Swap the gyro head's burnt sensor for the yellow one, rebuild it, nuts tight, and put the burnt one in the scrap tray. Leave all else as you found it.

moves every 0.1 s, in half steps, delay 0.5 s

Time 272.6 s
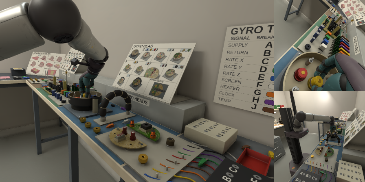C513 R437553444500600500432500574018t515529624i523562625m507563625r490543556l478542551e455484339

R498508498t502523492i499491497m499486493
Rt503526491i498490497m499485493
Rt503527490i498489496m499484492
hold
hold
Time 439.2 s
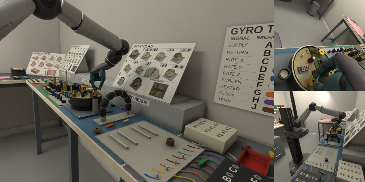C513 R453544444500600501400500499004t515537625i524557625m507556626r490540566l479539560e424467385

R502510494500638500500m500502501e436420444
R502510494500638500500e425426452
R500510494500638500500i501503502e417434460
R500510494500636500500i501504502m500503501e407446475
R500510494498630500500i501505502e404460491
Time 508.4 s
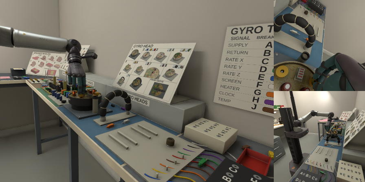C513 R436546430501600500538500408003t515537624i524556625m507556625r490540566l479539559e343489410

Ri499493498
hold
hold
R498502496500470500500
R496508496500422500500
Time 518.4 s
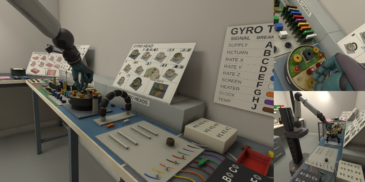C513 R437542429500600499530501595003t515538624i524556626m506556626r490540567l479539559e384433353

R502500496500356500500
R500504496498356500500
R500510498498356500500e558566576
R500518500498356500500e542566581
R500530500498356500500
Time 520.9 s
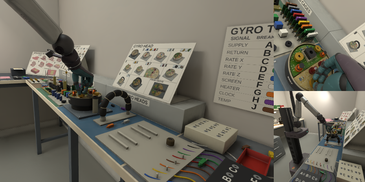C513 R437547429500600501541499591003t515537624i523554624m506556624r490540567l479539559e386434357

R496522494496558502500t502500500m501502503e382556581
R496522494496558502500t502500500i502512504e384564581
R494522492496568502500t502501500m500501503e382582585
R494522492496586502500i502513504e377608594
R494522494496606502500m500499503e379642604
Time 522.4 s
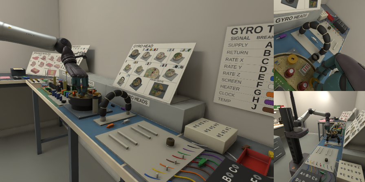C513 R436547430500600500577500436006t516539624i524558626m507561629r490540567l479539559e335480402

hold
R504494496t500493500i500507500m500508500
R524478491500500498500t500481500i500519500m500519500
R548462485498500498500t500482500i500518500m500518500
R581458476496502496500e553496522
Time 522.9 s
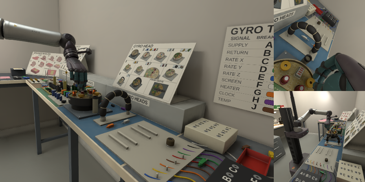C513 R436541430500600500569500427003t515537624i524556625m506554625r490540567l479539559e339481404

R607462469496502494500e571500530
R623468462494502494500e585504534
R627470462494500494500e591502529
R627472462494500494500e595504525
R621476462496500492500
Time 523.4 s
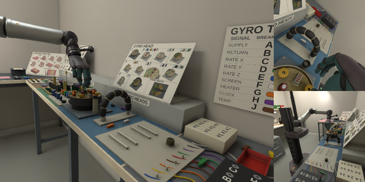C513 R441536429500600499569499427038t515521624i524574625m506574625r490540567l479539559e341479405

R607488467496502494500
R583502474498502494500
R550506485498500496500
R522504491
hold
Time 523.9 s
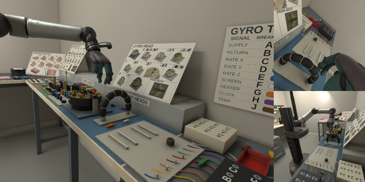C513 R468530421504600494568493427042t515518624i524576625m506576625r490540567l479539559e359479411

hold
hold
R500502498
R498518498494500492500
R498534498486500486500
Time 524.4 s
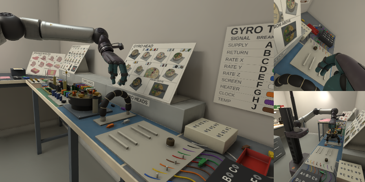C513 R482529417507599492567489427042t515518624i524576625m506576625r490540567l479539559e372481413

R498542498486500486500
R498536498
R500530496
R500526496
R500526498
R500524498
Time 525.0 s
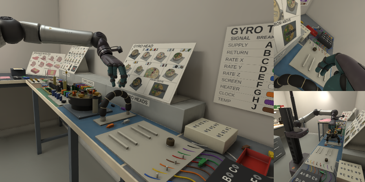C513 R482533417512598487567483428042t515518624i524576625m506576625r490540567l479539559e371484415

R500518498
hold
hold
Rt500506500i500495500m500496500
hold
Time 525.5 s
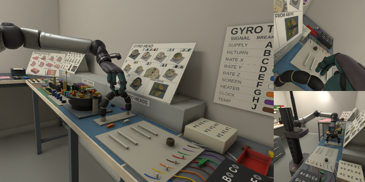C513 R482540417514598485566480428042t515518624i524576625m506576625r490540567l479539559e369489417

Rt500506500i500495500m500496500
Rt500504500i500495500m500496500
Rt500504500i500495500m500496500
Rt500504500i500495500m500496500
Rt500504500i500495500m500496500
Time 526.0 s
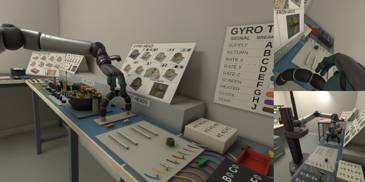C513 R482542417514598485566480428037t515521624i524573625m506574625r490540567l479539559e369491417

Rt500499500i500499500m500496500
Rm500496501
Rt500503499i499497499m500501500
Rt501510498i499495499m500499499r500500498l500500499
Rt501514497i499493498m500497498r500500497l501500497
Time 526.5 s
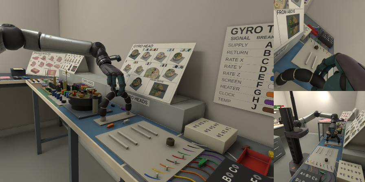C513 R482542417514598485566480428025t515527625i524566626m506567625r490540567l479539559e369490417

Rt501513497i499493498m500495498
Ri499492498r500500497l501501497
Rr500500497
Rl500500498
Rr500500497l500500498
hold
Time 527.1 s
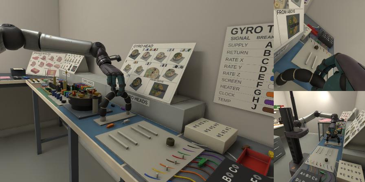C513 R482542417514598485566480428023t515528624i524565626m506566625r490540565l479539558e369491417

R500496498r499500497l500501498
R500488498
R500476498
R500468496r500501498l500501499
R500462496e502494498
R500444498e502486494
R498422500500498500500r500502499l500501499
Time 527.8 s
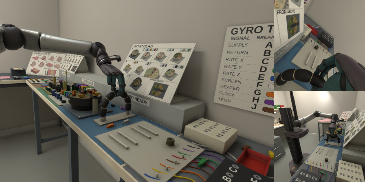C513 R482542417514598485566480428021t515528624i524564625m507565625r490540559l479540553e369491417

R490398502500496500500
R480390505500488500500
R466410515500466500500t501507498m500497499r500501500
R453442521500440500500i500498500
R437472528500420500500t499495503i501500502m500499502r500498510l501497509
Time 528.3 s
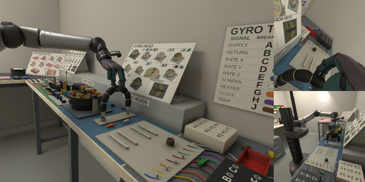C513 R482535417514598485566480428021t514528624i524564625m507565625r490541557l478541552e369488416

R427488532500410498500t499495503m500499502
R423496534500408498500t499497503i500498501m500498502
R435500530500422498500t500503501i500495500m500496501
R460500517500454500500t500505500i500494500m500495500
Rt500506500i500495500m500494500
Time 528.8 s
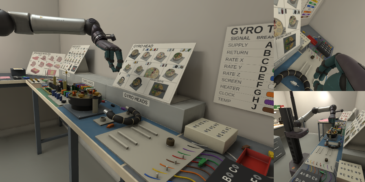C513 R477516420516598488578480441004t516540621i523557624m506560623r490543556l478542551e362476409

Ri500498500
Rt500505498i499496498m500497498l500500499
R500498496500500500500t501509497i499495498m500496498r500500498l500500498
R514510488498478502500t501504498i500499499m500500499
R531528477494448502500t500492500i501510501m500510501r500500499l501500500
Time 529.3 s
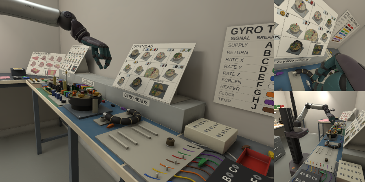C513 R463514427521598499598479495002t515538625i524553626m506556626r490541566l479539560e345458390

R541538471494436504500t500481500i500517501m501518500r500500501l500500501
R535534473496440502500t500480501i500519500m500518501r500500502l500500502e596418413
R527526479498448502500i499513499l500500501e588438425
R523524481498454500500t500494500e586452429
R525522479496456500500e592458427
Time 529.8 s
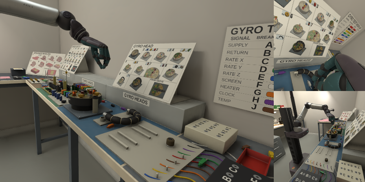C513 R462514428521598499598479500000t515543624i524551625m507552625r490541564l479539558e345457388

R525522479496456502500e594466427
R525518479496458502500e592474431
R523518481498458502500e584482442
R523516481498458500500e573492454
R524518483498458500500e563498472
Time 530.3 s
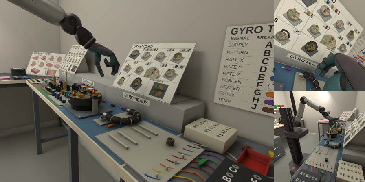C513 R470522423518598503589483541034t515522624i524571625m507572626r490540566l479539560e365440371

R524518483498458500500
R524520483496458502500
R531530477494444502500
R549544469492418502500
R565560458490394504500
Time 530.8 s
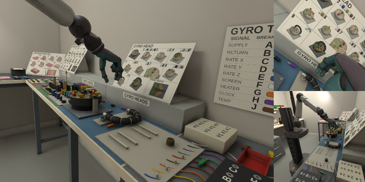C513 R475527419515599505572486568035t515522624i523572625m507572626r490540566l479539560e384435358

R575568452490378506500
R575572448488372506500
R575574448488372506500
R567572450488382506500
R553572460490406506500
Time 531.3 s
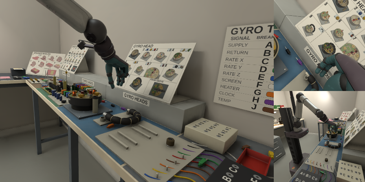C513 R481533415511599505541491591035t515522624i523572625m507572626r490540566l479539560e399437357

R535558471492436504500
R516536486
R504514494498488500500
hold
hold
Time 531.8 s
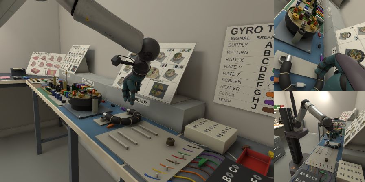C513 R497548406502600503452498588035t515522624i523572625m507572626r490540566l479539560e435461361

hold
hold
hold
R498498502
hold
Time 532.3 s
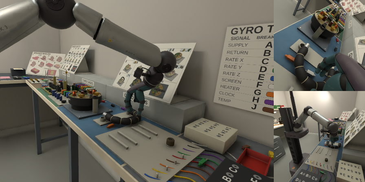C513 R502556402500600501429500570035t515522624i523572625m507572626r490540566l479539560e445474363

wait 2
R496518498
R494536498
R494544498498500500500
R496536498
R498528498
R498524498
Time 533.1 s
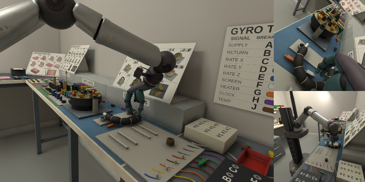C513 R502556402500600500429500571035t515522624i523572625m507572626r490540566l479539560e445474363

R498516498
R498508500
hold
Rt500505500i500496500m500494499
hold
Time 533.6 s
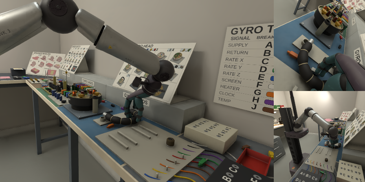C513 R501564402500600499429500571035t515522624i523572625m507572626r490540566l479539560e446477364

Rm500494499
Rt500504500i500496500m500498500
Rm500501500
Rt500499500i500496500
Rt500503499i500499500m500497499
Rt501511497i499496499m499493498r500500498l500500498
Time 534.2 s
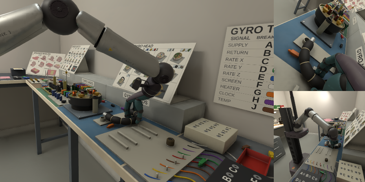C513 R501566402500600499429500571028t515525624i523569625m507568625r490540566l479539560e447478364

Rt502519495i499493498m499491497r500500497
Rt502519494i499492497m499491497l501500497
Rt502519494i499491497m500491497r500500497
Rm500490497r500500497l501501497
Rt501518495r500500497
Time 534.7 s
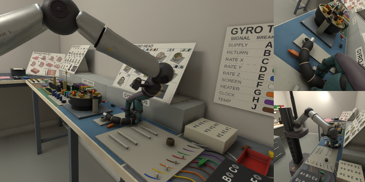C513 R501566402500600499429500571024t515527624i524566625m507567625r490540566l479539559e447478364

Rr500500497l500500498
Rr500500497l500500498
hold
hold
R498490498r500501498l500501498
R498480498
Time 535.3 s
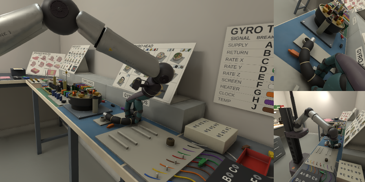C513 R501566402500600499429500571022t515529624i523566625m506566625r490540561l479540555e447478364

R498472498e494492504
R498468500r499501499l500501499e492492504
R498468500e494492504
R500470498
R500478498
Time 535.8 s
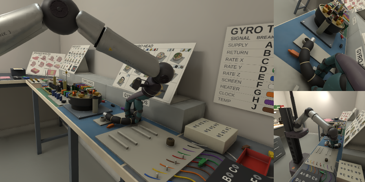C513 R501565402500600499429500571022t515529624i523566625m506566625r491541557l479541552e446478364

hold
hold
hold
R498476498502498496500
R496454498502494494500
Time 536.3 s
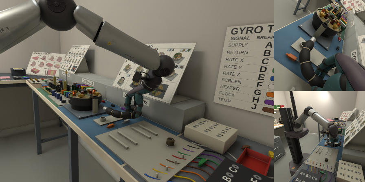C513 R501559402500600500429500571022t515529624i523566625m506566625r490542556l478542551e445475364

R492434500502490488500
R486428500500488484500
R476422501499482474500
R466416499501476464500
R458412501501470458500
R454414503501470456500
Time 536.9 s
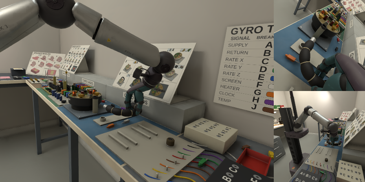C513 R501556402502600500428501570022t515529624i523566625m506566625r490542556l478542551e443473363

R452420509501468456500
R448430516501466454500e396428485
R447442522501466452500
R445454528501466452500
R445462532503464450500
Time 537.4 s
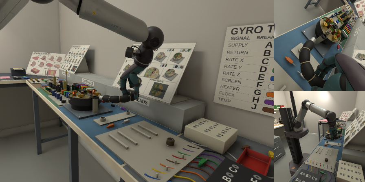C513 R497539402522597502421517559022t515529624i523566625m506566625r490542556l478542551e430456362

R443468536503464450500
R443470538501464450500
R441470538501464450500
R443472538501464450500
R443474536503464450500
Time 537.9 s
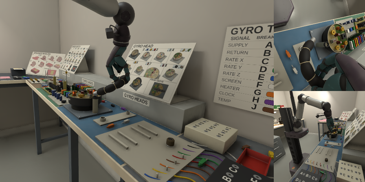C513 R488524407554584512420546538022t515529624i523566625m506566625r490542556l478542551e407441358

R441480536503466452500
R439484536501466452500
R437492534501468454500
R435498534501470456500
R431504534501472460500
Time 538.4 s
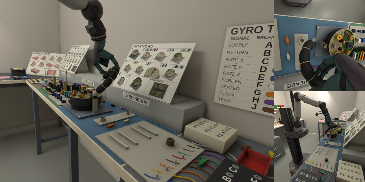C513 R476516416575558530435574518022t515529624i523566625m506566625r490542556l478542551e389433349

R431508532501472462500
R439510528501476466500
R449508524501478470500
R457506521501480474500
R461506519501482476500
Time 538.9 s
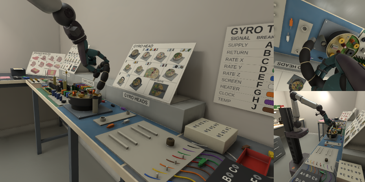C513 R464513425581529551463593506022t515529624i523566625m506566625r490542556l478542551e379431341

R461508519501484476500
R463508519501484476500
R468512517501486480500t500517495i499491498m499489496r500501500
R478518511502490488500
R488518504
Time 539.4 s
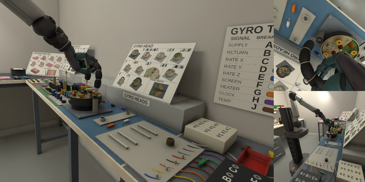C513 R451514432575509565487599501022t515529624i523566625m506566625r490542556l478542551e377431338

R496512500
hold
hold
hold
hold
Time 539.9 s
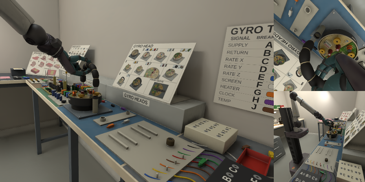C513 R443516437568498573502600501022t515529624i523566625m506566625r490542556l478542551e377431341

hold
R502498496
hold
hold
R502498496
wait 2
R500504496502502498500
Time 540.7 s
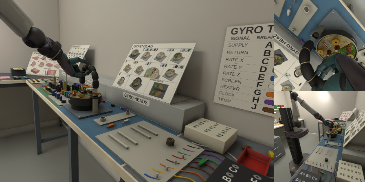C513 R442518437568497574502600501022t515529624i523566625m506566625r490543556l478542551e377431342

R498510498
R498516498502502498500
R498516498502502498500
R498512496
hold
hold
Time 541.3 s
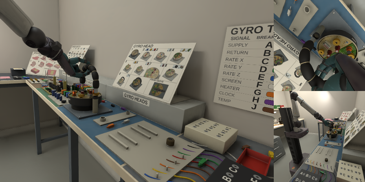C513 R443518437568497574503600501022t515529624i523566625m506566625r490543556l478542551e377431342

hold
R500500498e494502504
R500504500
R498506500
R500508498
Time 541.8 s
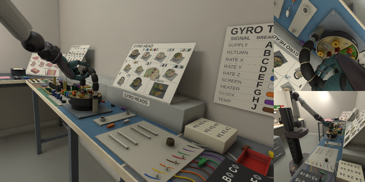C513 R442521436569495572504600502022t515529624i523566625m506566625r490543556l478542551e378432345

R500508498
R500508498
R500508498
R500506496
R500504496
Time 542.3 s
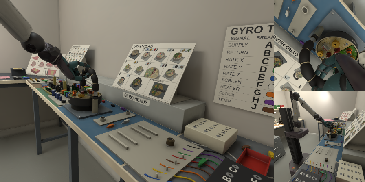C513 R442522437569495572504600502022t515529624i523566625m506566625r490543556l478542551e377432346

hold
hold
hold
R502502498t502529488i498485495m500484492l500500501
R502506498t505543477i497477491m499477487
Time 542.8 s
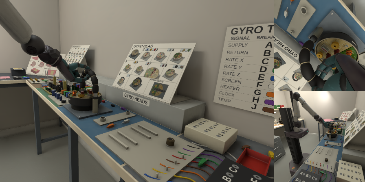C513 R442524437569495572504600502022t515529624i523566625m506566625r490543556l478542551e378432348

R500510498t505544477
R500510498t506544476i498476490m500475487
R498510498
R500512496
R502510494t507546475i497478491m499477488
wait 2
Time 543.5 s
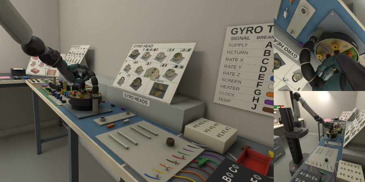C513 R442525436569495572504600502020t512530624i521565625m501565624r490543556l478542551e378432349

hold
R502502492
R502498492
R502496492
R502492494
